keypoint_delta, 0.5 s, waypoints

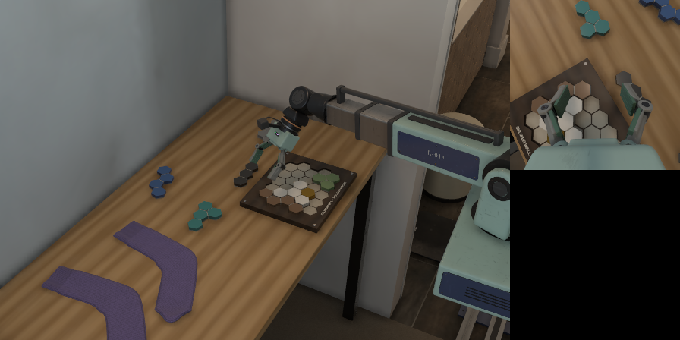R 26 1108 1521, -52 79 -33, -54 0 84, 84. Base. Camera 1194, 0 59 81, 100 0 0

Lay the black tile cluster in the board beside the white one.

R464515591491499521518500466
